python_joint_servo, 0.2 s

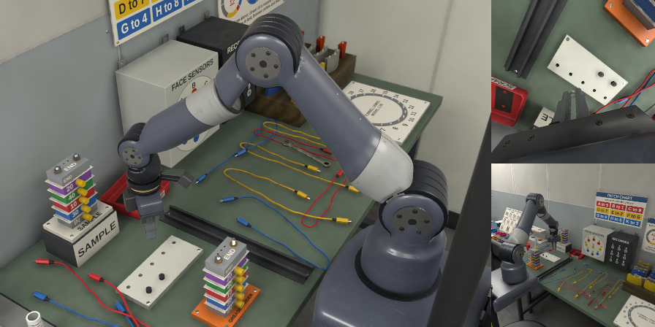R joints -16 52 76 -1 52 -35, 556 145 88, 1 -1 -100, -79 61 -1, 12. Torso joints 516. Base. Camera -93 826 943, 42 -69 -59, -85 -52 1
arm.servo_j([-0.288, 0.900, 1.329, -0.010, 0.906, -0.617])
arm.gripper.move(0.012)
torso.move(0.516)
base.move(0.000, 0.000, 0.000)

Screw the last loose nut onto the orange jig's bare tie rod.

arm.servo_j([-0.287, 0.807, 1.317, -0.005, 1.013, -0.643])
arm.gripper.move(0.000)
